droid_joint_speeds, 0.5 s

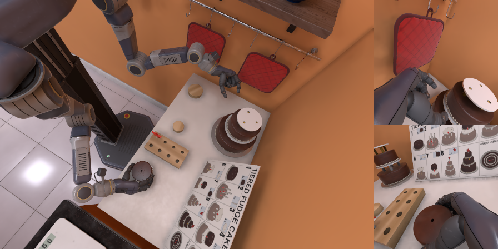R joints 48 -13 16 93 63 -89 -36, 317 -275 41, 20 75 -62, 97 -26 0, 90, tips 15 -7 124, 21 97 125, 4 97 125, -12 97 122, -27 96 107. L joints -13 16 16 98 9 -52 54, 613 148 217, 53 -63 -56, -76 -65 0, 35, tips 15 -12 125, 15 -82 125, 6 -43 74, -10 -40 66, -21 -39 59. Torso joints 636. Base. Camera 461 -346 851, -1 40 -92, 96 25 10

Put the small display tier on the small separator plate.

[0.00, 0.00, 0.00, 0.00, 0.00, 0.00, 0.00, 0.28, 0.001, 0.046, 0.002, 0.001, -0.023, 0.003, 0.000, -0.009, 0.000, 0.000, -0.009, 0.000, 0.000, -0.005, 0.001, 0.00, 0.00, 0.00, 0.00, 0.00, 0.00, 0.00, 0.63, 0.000, 0.000, 0.000, 0.000, 0.000, 0.000, 0.000, 0.000, 0.000, 0.000, 0.000, 0.000, 0.000, 0.000, 0.000, 0.000, 0.000, 0.000, 0.000]
